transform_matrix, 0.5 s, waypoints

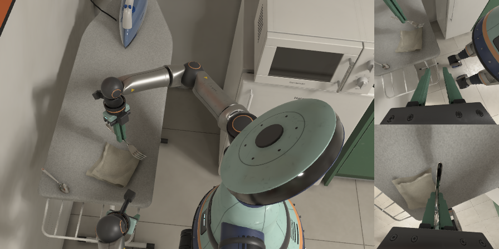R 438 -295 952, -10 13 -99, -64 -77 -4, 7. L 359 13 1022, -11 -54 -84, -97 23 -2, 32. Camera 236 572 2326, -1 -57 -82, -99 -8 7
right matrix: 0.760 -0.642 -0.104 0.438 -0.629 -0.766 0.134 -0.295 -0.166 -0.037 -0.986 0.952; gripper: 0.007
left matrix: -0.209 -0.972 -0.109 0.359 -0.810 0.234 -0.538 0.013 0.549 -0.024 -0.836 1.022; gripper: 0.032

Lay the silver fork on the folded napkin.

right matrix: 0.527 -0.843 -0.108 0.447 -0.822 -0.538 0.185 -0.238 -0.214 -0.009 -0.977 0.928; gripper: 0.000
left matrix: -0.203 -0.972 -0.121 0.359 -0.810 0.236 -0.537 0.014 0.550 -0.011 -0.835 1.022
